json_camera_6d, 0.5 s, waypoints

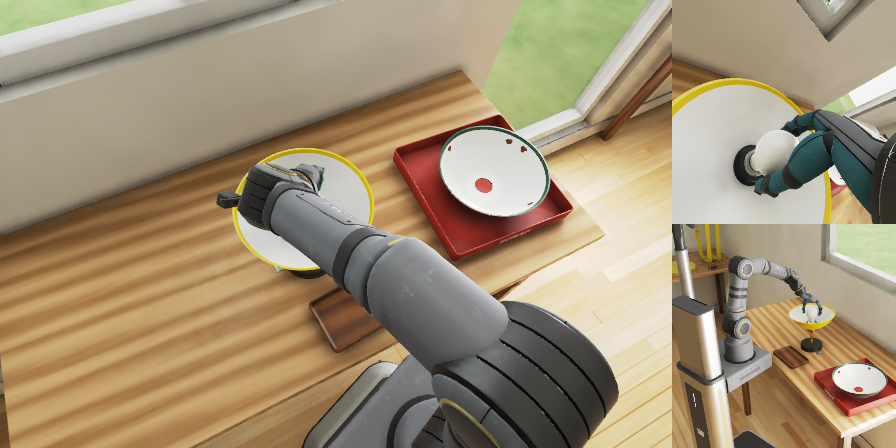R -52 -34 688, -1 47 88, 34 -83 45, 68, tips 13 -1 105, 20 79 106, 5 80 105. Base. Camera 797, 1 -47 -88
{"arm": {"position": [-0.052, -0.034, 0.688], "rotation": [-0.940, -0.305, 0.152, 0.341, -0.826, 0.448], "gripper": 0.068, "thumb": [0.013, -0.001, 0.105], "index": [0.020, 0.079, 0.106], "middle": [0.005, 0.080, 0.105]}, "base": [0.000, 0.000, 0.000]}

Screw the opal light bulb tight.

{"arm": {"position": [-0.051, -0.033, 0.686], "rotation": [-0.861, 0.443, -0.250, -0.509, -0.763, 0.399], "gripper": 0.068, "thumb": [0.013, -0.001, 0.104], "index": [0.020, 0.079, 0.105], "middle": [0.005, 0.080, 0.105]}, "base": [0.000, 0.000, 0.000]}
